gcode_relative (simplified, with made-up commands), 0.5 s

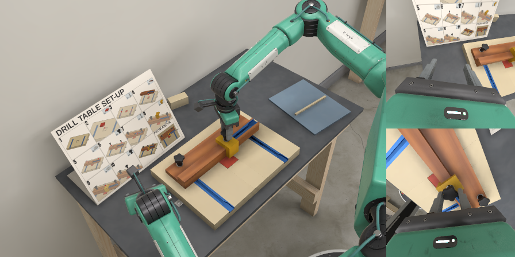R 584 -182 953, 0 -1 -100, 66 -75 1, 36. L 718 185 1019, 53 -52 -67, -71 -70 -2, 70. Base. Camera 251 758 2013, 31 -62 -72, -93 -37 -7

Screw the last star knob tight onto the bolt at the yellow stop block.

T1 G91 G1 X0.4 Y0.8 Z-0.3 A0.6 B-0.3 C-63.1 S30.4
